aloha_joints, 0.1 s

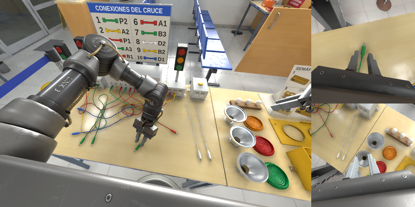R joints 143 71 -124 127 -68 18 -76, 441 -374 297, 30 30 -91, 71 -71 0, 26. L joints 93 3 -123 107 -67 26 161, 323 125 39, -48 26 -84, 48 88 0, 25. Torso joints 728. Base. Camera 125 12 618, 62 10 -78, 16 -99 0
[1.625, 0.046, -2.150, 1.863, -1.177, 0.448, 2.812, 0.22, 2.498, 1.239, -2.163, 2.221, -1.195, 0.316, -1.318, 0.24, 0.728, 0.000, 0.000, 0.000]

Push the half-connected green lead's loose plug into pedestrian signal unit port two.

[1.584, 0.052, -2.166, 1.871, -1.167, 0.400, 2.821, 0.22, 2.497, 1.240, -2.164, 2.220, -1.195, 0.316, -1.320, 0.24, 0.728, 0.000, 0.000, 0.000]
